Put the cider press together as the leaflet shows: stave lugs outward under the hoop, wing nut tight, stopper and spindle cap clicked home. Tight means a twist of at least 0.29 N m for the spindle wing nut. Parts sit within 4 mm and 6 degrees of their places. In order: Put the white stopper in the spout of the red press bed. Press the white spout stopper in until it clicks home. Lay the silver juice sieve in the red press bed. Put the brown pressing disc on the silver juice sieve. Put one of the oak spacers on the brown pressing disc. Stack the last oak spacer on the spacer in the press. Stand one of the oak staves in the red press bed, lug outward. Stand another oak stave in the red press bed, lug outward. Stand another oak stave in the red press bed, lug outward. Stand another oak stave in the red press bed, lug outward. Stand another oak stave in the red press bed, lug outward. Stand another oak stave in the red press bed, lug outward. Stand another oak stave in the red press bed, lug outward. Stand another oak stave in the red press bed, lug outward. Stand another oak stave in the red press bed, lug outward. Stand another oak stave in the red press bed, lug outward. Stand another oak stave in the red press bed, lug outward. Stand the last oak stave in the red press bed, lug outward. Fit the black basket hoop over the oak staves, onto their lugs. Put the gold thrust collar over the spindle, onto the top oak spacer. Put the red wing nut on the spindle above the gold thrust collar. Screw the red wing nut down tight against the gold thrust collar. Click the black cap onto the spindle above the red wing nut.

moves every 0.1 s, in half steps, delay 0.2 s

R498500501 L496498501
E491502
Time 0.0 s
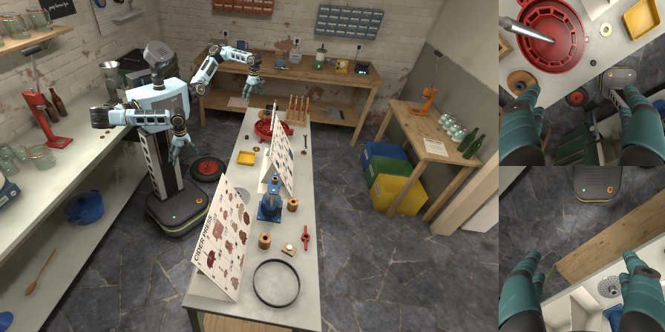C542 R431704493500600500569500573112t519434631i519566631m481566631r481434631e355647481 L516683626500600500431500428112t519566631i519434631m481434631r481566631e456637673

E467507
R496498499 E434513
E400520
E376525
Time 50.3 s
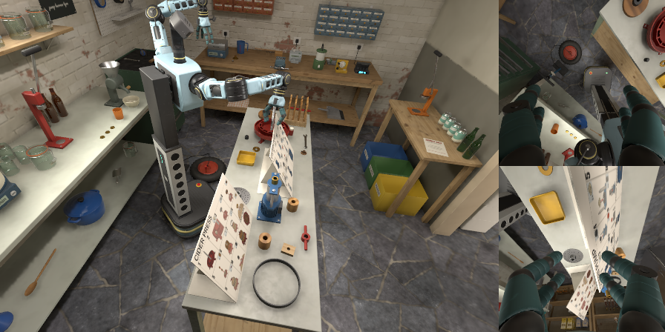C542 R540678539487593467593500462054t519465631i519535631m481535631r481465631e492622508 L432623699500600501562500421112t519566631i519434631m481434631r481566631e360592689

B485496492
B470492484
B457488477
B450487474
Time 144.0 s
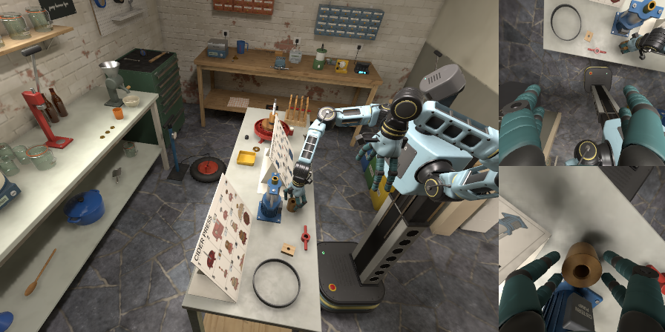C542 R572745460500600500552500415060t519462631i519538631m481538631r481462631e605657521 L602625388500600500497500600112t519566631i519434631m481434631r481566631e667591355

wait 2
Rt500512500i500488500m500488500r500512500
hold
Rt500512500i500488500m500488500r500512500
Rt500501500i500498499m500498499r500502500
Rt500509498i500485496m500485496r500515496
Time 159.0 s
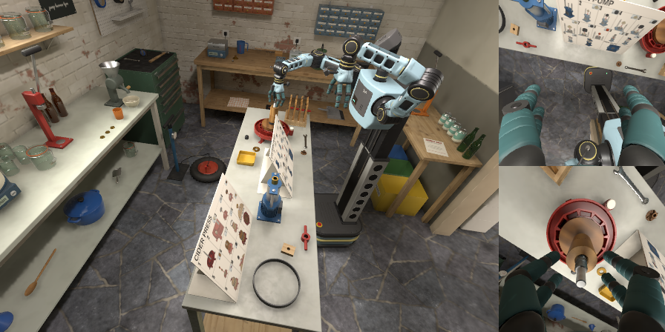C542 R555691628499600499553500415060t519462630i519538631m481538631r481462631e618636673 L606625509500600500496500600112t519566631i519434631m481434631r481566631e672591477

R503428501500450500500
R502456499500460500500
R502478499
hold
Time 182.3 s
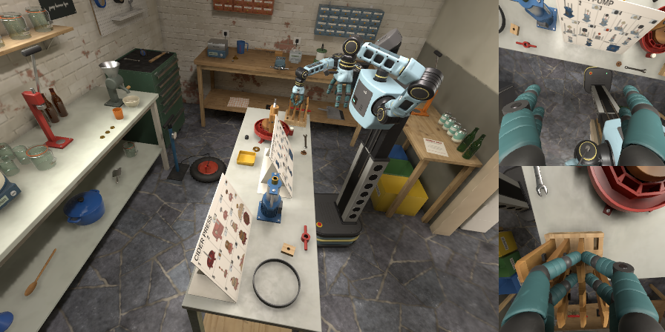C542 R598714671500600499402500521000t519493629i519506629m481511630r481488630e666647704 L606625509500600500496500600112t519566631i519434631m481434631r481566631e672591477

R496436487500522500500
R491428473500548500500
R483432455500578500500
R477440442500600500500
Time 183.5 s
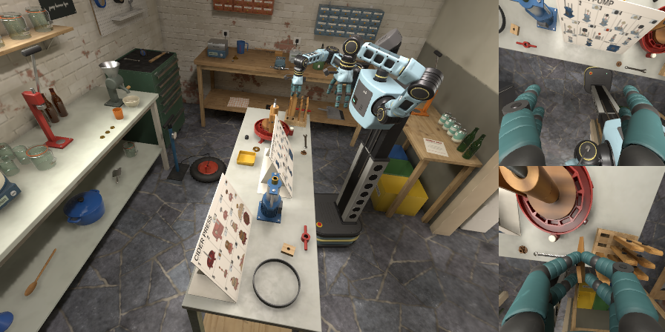C542 R587687648500600500509500600000t519493629i519506629m481511630r481488630e648635698 L606625509500600500496500600112t519566631i519434631m481434631r481566631e672591477

R473448431499624503500e449456454
R472448432501624502500e452454450
R472446433501624502500e453452445
R472448433500626500500e456454441
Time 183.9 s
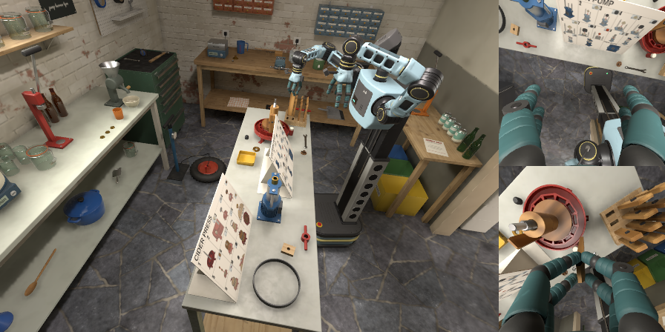C542 R582678636500600500576500565000t519493629i519506629m481511630r481488630e638628691 L606625509500600500496500600112t519566631i519434631m481434631r481566631e672591477

R472448433498626501500
R472448432498624501500
R472448433501624502500
R474448432501622502500
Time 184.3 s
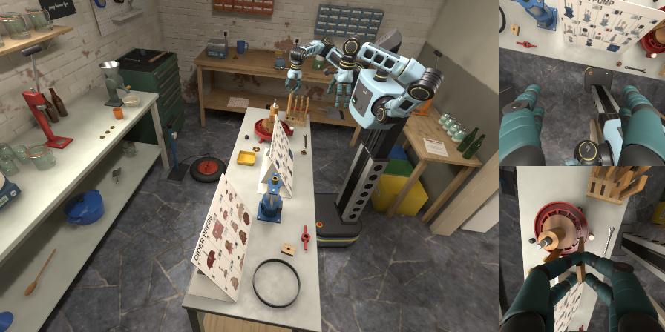C542 R576668623500600501599500484000t519493629i519506629m481511630r481488630e628618678 L606625509500600500496500600112t519566631i519434631m481434631r481566631e672591477

R475450434501620502500e478458426
R475452439499612503500e483460428
R481462451498590501500
R486472467498566501500
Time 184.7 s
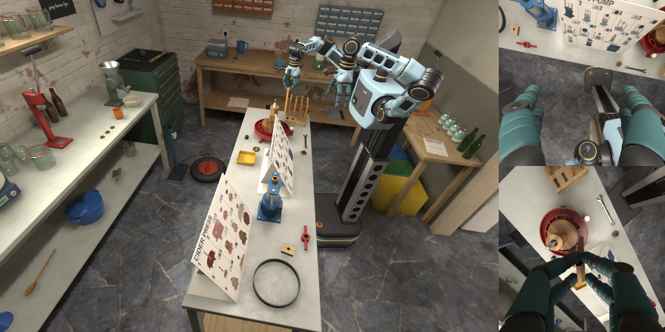C542 R571659611501600501563501422000t519493629i519506629m481511630r481488630e624610665 L606625509500600500496500600112t519566631i519434631m481434631r481566631e672591477

R494484483500538500500
hold
hold
hold
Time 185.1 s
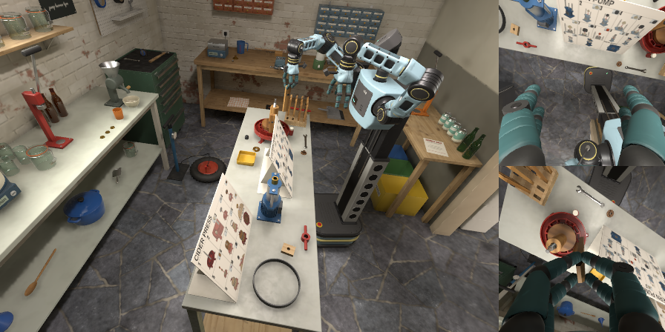C542 R569655606501600501537501407000t519493629i519506629m481511630r481488630e623608660 L606625509500600500496500600112t519566631i519434631m481434631r481566631e672591477

hold
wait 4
R504500503
hold
hold
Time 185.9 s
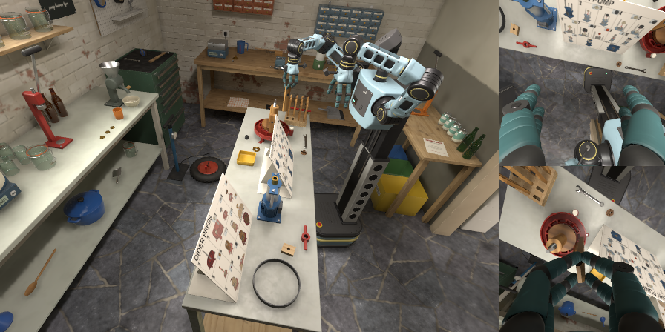C542 R569655606501600501536501407000t519493629i519506629m481511630r481488630e623608659 L606625509500600500496500600112t519566631i519434631m481434631r481566631e672591477

hold
R495512498500506500500
R487532495502510499500
R486564498502510499500
R489594501
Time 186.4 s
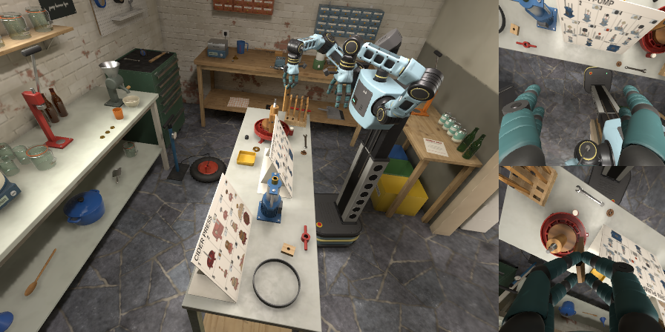C542 R568656606501600501535501406000t519493629i519506629m481511630r481488630e622609659 L606625509500600500496500600112t519566631i519434631m481434631r481566631e672591477

R492610506
R493612508
R494608510
R495600507
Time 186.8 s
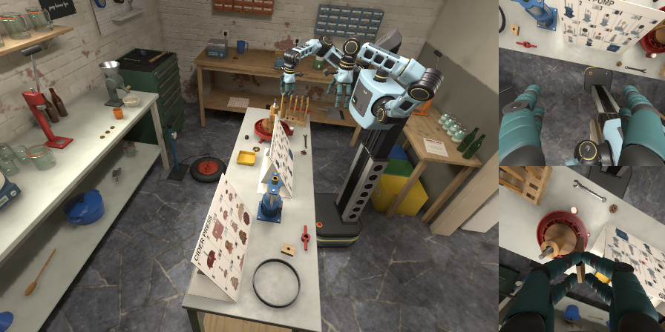C542 R565670606502600502531501405000t519493629i519506629m481511630r481488630e619613659 L606625509500600500496500600112t519566631i519434631m481434631r481566631e672591477

R495582507
R496562506
R500536504
R502516504
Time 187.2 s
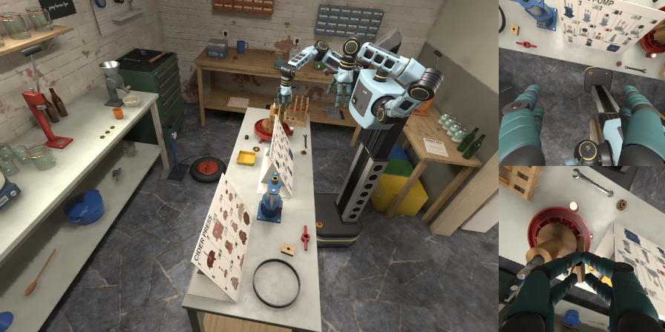C542 R564690607502600502531501405000t519493629i519506629m481511630r481488630e616621660 L606625509500600500496500600112t519566631i519434631m481434631r481566631e672591477

hold
hold
hold
hold
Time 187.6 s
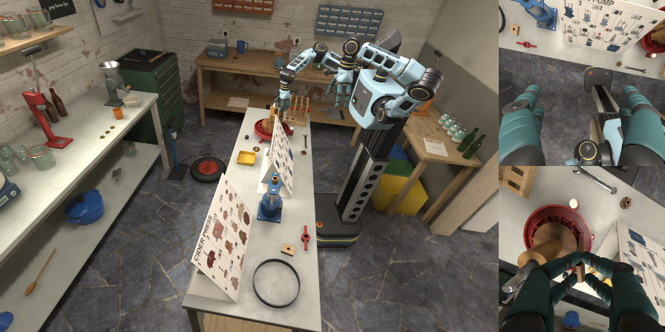C542 R563694608501600502531501405000t519493629i519506629m481511630r481488630e615622660 L606625509500600500496500600112t519566631i519434631m481434631r481566631e672591477

hold
R500500500
R499504503
R497508504
R497510504501500502500
R497510504
R501510502
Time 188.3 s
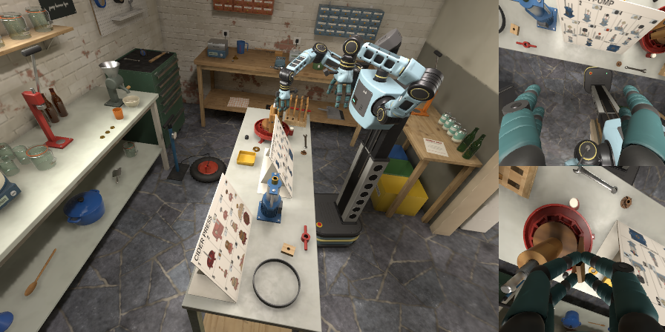C542 R563694608501600502531501405000t519493629i519506629m481511630r481488630e615623660 L606625509500600500496500600112t519566631i519434631m481434631r481566631e672591477

R503512501
R503512501
R503512501
R503512501
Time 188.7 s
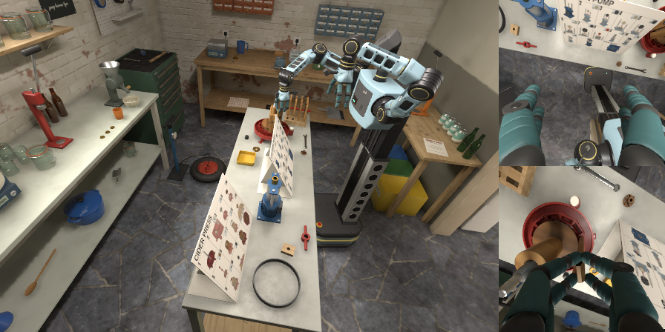C542 R562696608501600502531502405000t519493629i519506629m481511630r481488630e615623660 L606625509500600500496500600112t519566631i519434631m481434631r481566631e672591477

R503512501
R503512501
R503512501e497500495
R503512501
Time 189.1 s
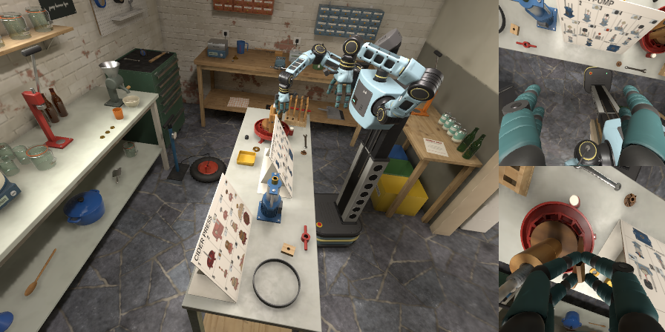C542 R562699608501600502531502405000t519493629i519506629m481511630r481488630e614625660 L606625509500600500496500600112t519566631i519434631m481434631r481566631e672591477

R503512501
R503512501
R503512501
R503512501
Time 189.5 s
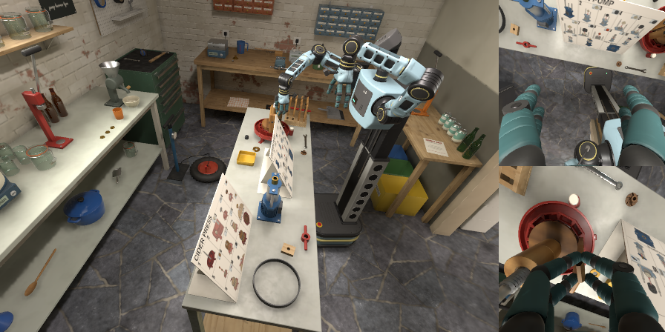C542 R562702608501600502531502405000t519493629i519506629m481511630r481488630e614625659 L606625509500600500496500600112t519566631i519434631m481434631r481566631e672591477

R503514501
R503514501
R503510501
hold
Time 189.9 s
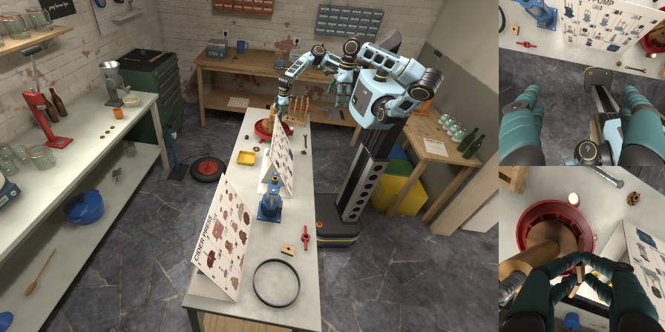C542 R562704608501600502531502405000t519493629i519506629m481511630r481488630e614626659 L606625509500600500496500600112t519566631i519434631m481434631r481566631e672591477

hold
Rt500503499
Rt500499500i500498499m500493497r500508497
Rt500493501i500506501m500501499r500500499
Rt500489502i500512502m500507500r500495500
Rt500490502i500513502m500508501r500494501
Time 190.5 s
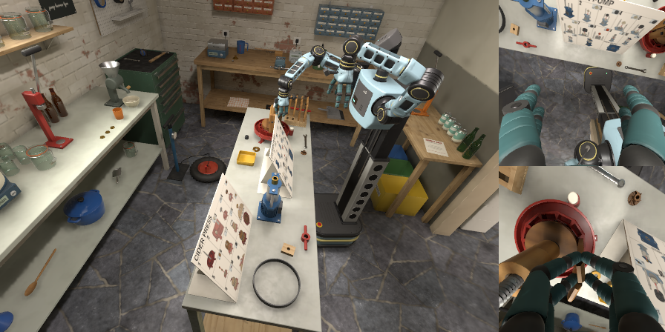C542 R562705608501600502531502405000t519492629i519506629m481511630r481487630e613626659 L606625509500600500496500600112t519566631i519434631m481434631r481566631e672591477

Rt500493501m500507501r500494501
R503496501t500498501i500504501m500503501r500497501
R503474501i500501500r500499500
R503446501
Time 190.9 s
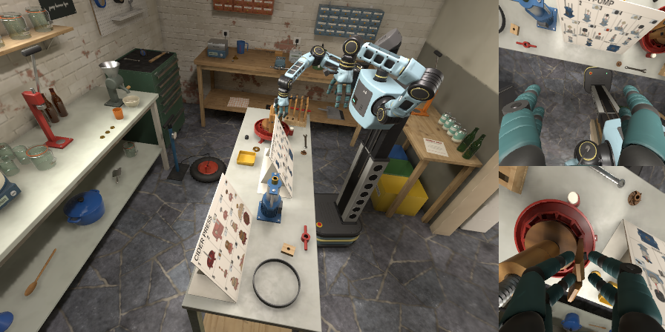C542 R562705608501600502531502405021t519481631i519518631m481519631r481482631e613626659 L606625509500600500496500600112t519566631i519434631m481434631r481566631e672591477

R504418503500496500500
R504404505500488500500
R510416515500466500500
R517438525500438500500
